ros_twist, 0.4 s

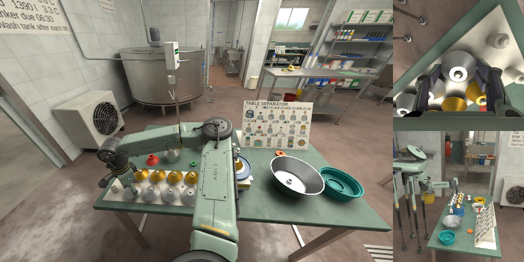R 552 316 28, 0 0 -100, 64 77 0, 74. Base. Camera 244 5 587, 81 5 -58, 6 -100 0

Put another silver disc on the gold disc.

twist: {linear: {x: 0.010, y: -0.039, z: 0.172}, angular: {x: 0.00, y: 0.00, z: 0.00}}
gripper: {position: 0.068}
cmd_vel: {linear: {x: 0.000, y: 0.000}, angular: {z: 0.000}}
